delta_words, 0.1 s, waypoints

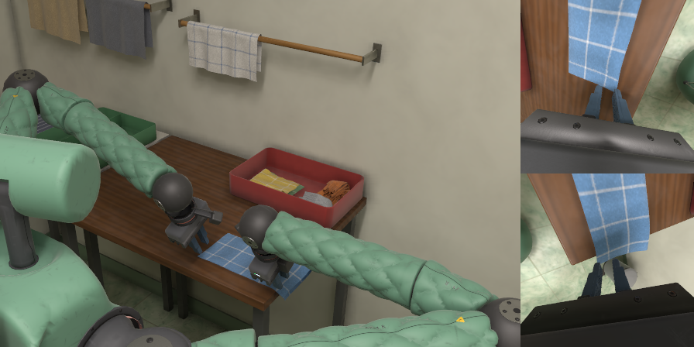R 61 862 1072, 23 91 35, 51 -42 75, 20. L -133 862 1201, 23 91 34, -51 42 -75, 20. Camera 903, 1 48 88, 100 -2 0

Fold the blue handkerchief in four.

R right 1 up 5 near 1 tipnear 1 tipleft 1 L left 1 up 5 near 1 tipaway 0
